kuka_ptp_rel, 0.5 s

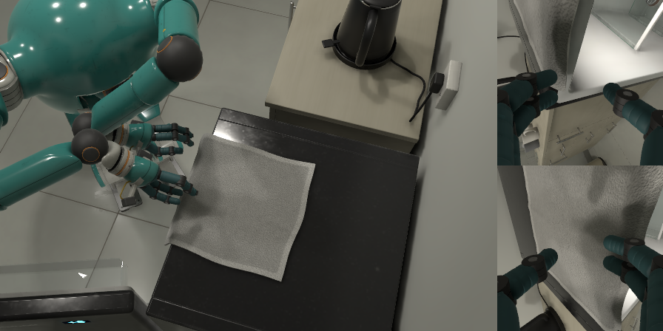R joints 124 61 -65 118 -108 61 43, 548 39 917, 49 56 -67, -43 -51 -74, 45, tips 0 -31 145, 12 31 147, -12 31 147. L joints 158 22 -109 116 -70 110 -1, 393 101 841, 34 80 -50, -19 -46 -87, 45, tips 0 32 145, 12 -30 147, -12 -30 147. Torso joints 269. Camera 1015 -43 1984, -39 21 -90, 48 88 0

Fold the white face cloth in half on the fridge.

R: PTP_REL {A1 -15.37, A2 10.38, A3 -0.42, A4 15.70, A5 -30.82, A6 -1.98, A7 22.72}
R: GRIP(45.3)
L: PTP_REL {A1 0.21, A2 0.12, A3 0.13, A4 0.07, A5 0.12, A6 0.12, A7 -0.04}
L: GRIP(45.3)
SET_torso({t1 -1.5})
